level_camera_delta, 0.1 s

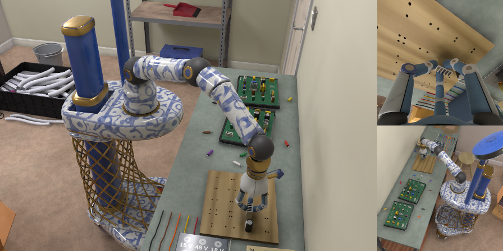R 206 881 721, 0 100 0, -16 0 -99, 15, tips 0 -14 145, 13 8 146, -15 8 146. Base. Camera 940, 0 61 79, 100 0 0

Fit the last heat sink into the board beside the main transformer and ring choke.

R500479500500500500485t500507497i488494494m512494494 B500500500
